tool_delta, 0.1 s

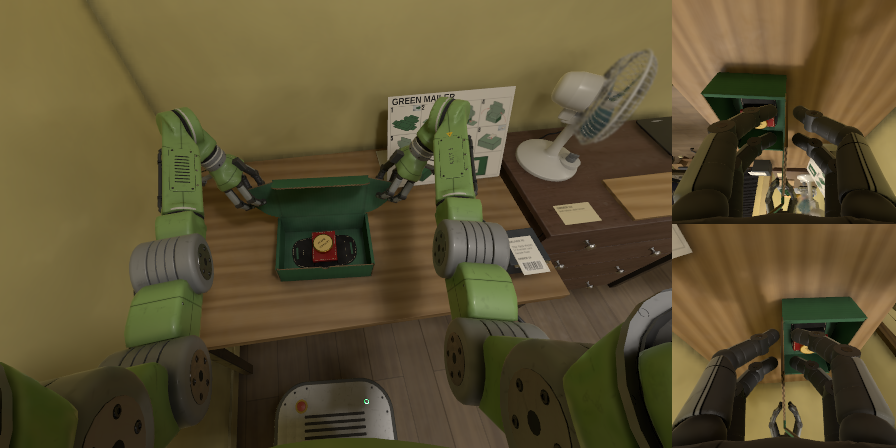R 134 632 519, -42 90 -5, 7 -2 -100, 12, tips 19 -12 147, 18 16 146, -18 14 147, -18 -15 147. L -214 632 495, 43 90 0, -7 3 100, 17, tips 18 17 146, 18 -16 147, -18 -16 146, -18 18 146. Base. Camera 817, 0 84 54, 100 0 0

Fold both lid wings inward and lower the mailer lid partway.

R500500500501500501491t500506500i500495500m500494500r500505500 L500500500499500500492t500496500i500505500m500505500r500496500 B500500500
